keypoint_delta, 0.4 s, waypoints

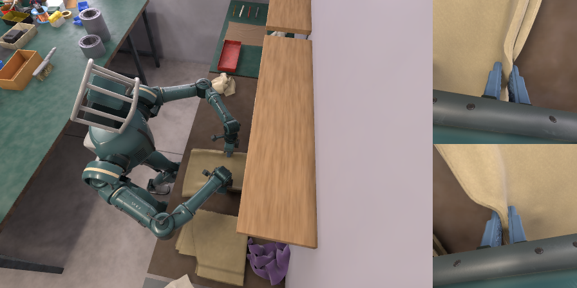R 33 1111 439, 3 99 15, 18 -15 97, 11. L 68 1111 627, -2 99 -13, 18 13 98, 12. Base. Camera 1929, 0 85 53, 100 0 0

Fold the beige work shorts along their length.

R498459498499500508497501497 L498460498498498502500501513 B500500500
